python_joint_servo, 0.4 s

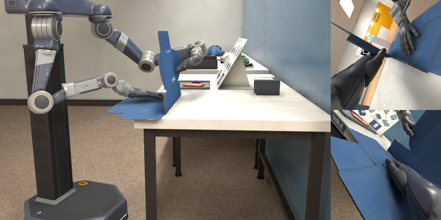R joints 72 14 -121 106 0 -42 14, 397 67 733, 27 24 -93, 70 62 36, 30, tips 55 104 74, 27 143 97, 4 154 101, -18 145 97, -40 123 85. L joints 41 57 -46 56 102 -94 -111, 566 196 866, 35 -47 -81, 35 87 -35, 30, tips 57 -104 74, 29 -145 94, 4 -153 102, -18 -145 97, -40 -123 85. Torso joints 489. Base. Camera 1085 -1424 1090, -37 91 -21, 93 37 -1
right.servo_j([1.264, 0.243, -2.104, 1.853, -0.002, -0.728, 0.248])
right.gripper.move(0.030)
right.move_thumb(0.055, 0.104, 0.074)
right.move_index(0.027, 0.143, 0.097)
right.move_middle(0.004, 0.154, 0.101)
right.move_ring(-0.018, 0.145, 0.097)
right.move_little(-0.040, 0.123, 0.085)
left.servo_j([0.718, 0.987, -0.796, 0.985, 1.773, -1.642, -1.945])
left.gripper.move(0.030)
left.move_thumb(0.057, -0.104, 0.074)
left.move_index(0.029, -0.145, 0.094)
left.move_middle(0.004, -0.153, 0.102)
left.move_ring(-0.018, -0.145, 0.097)
left.move_little(-0.040, -0.123, 0.085)
torso.move(0.489)
base.move(0.000, 0.000, 0.000)

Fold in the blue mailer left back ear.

right.servo_j([1.239, 0.218, -2.061, 1.838, 0.029, -0.783, 0.197])
right.gripper.move(0.014)
right.move_index(0.027, 0.140, 0.100)
right.move_middle(0.006, 0.145, 0.111)
right.move_ring(-0.017, 0.142, 0.101)
left.servo_j([0.603, 1.010, -0.707, 0.646, 1.818, -1.556, -2.076])
left.move_thumb(0.053, -0.105, 0.075)
left.move_index(0.030, -0.143, 0.096)
